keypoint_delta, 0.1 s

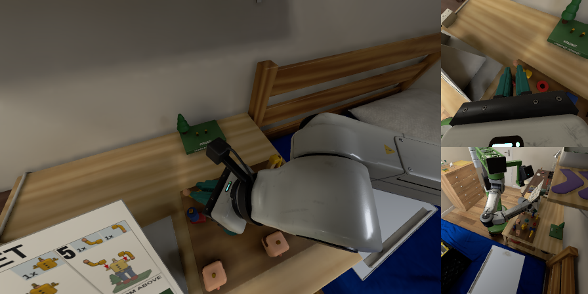R -42 308 113, -65 69 31, 43 0 90, 12. Base. Head 20 53. Camera 453, 0 80 60, 100 0 0

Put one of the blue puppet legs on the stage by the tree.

R499504495494501485502501508 B500500500 E499500
